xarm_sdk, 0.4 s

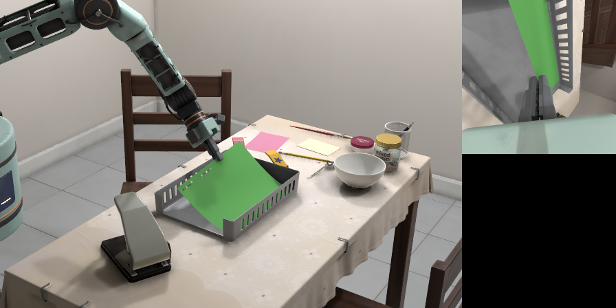R 528 489 95, 68 -6 -73, 73 -6 68, 1. Camera 1554 -1029 995, -50 76 -43, 83 56 2
arm.set_servo_cartesian([528.5, 488.8, 95.4, 137.3, -0.1, 85.2])
arm.set_gripper_position(15)

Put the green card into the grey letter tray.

arm.set_servo_cartesian([506.3, 490.6, 37.1, 143.6, 0.0, 83.8])
arm.set_gripper_position(0)
